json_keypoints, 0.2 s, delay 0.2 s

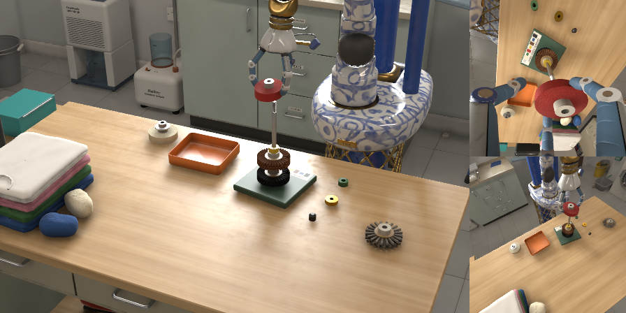R 461 -102 311, 13 -4 -99, 97 -21 14, 78, tips 0 -47 147, 41 24 147, -41 23 147. Base. Camera 2023 522 1105, -77 -37 -52, -42 91 -2
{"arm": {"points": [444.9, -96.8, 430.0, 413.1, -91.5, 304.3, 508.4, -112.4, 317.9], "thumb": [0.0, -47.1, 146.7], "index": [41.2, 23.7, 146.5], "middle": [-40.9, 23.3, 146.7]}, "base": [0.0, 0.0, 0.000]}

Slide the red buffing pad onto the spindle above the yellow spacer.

{"arm": {"points": [435.4, -83.3, 409.3, 410.2, -79.9, 284.9, 490.6, -97.5, 295.8], "thumb": [0.0, -47.3, 146.7], "index": [24.6, 20.0, 143.7], "middle": [-24.9, 22.0, 144.0]}, "base": [0.1, 0.0, 0.000]}
